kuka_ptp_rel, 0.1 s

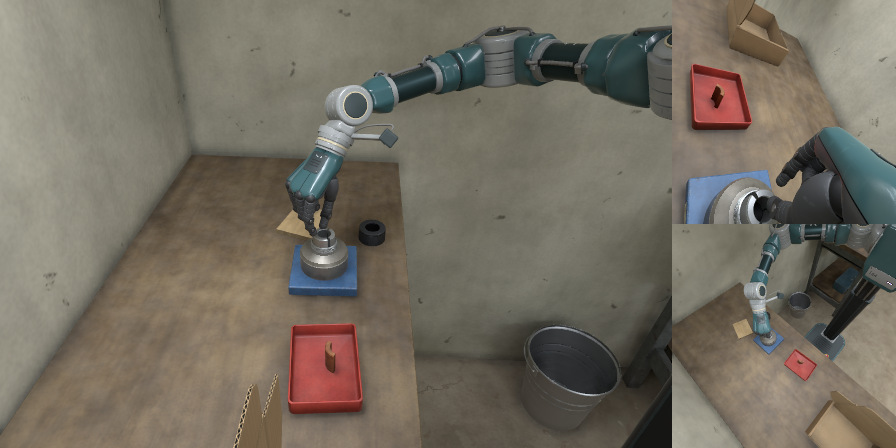R joints 65 64 -76 90 102 -48 -36, 562 -245 979, 0 4 -100, 62 79 3, 5, tips 15 33 124, 16 60 125, 7 45 63, -10 43 57, -22 42 51. Torso joints 792. Base. Camera 521 442 1486, 1 -81 -59, -100 -2 1

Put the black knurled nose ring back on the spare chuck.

PTP_REL {A1 1.25, A2 0.33, A3 -0.91, A4 0.28, A5 0.50, A6 -0.19, A7 0.18}
GRIP(6.1)
SET_middle({middle_x 0.0, middle_y -1.0, middle_z 5.2})
SET_little({little_x -0.1, little_y -0.2, little_z 2.1})
SET_torso({t1 1.3})
